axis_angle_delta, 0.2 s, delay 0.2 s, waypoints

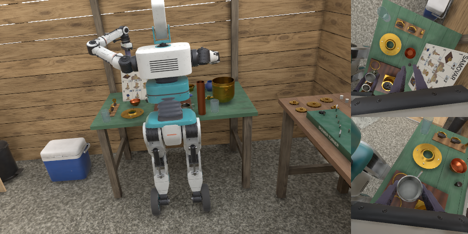R 262 75 871, -15 48 -87, 95 30 0, 71. L 461 299 1095, 0 0 -100, 87 49 0, 24. Base. Camera -1606 -91 1619, 89 3 -45, -1 -100 -10

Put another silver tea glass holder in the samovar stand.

right position: -4.9 2.8 -6.2; rotation: 0.01 -0.01 1.00 10.9; gripper: 6.6
left position: 0.0 0.0 0.0; rotation: -0.84 -0.53 0.07 0.1
base: 0.0 0.0 0.0
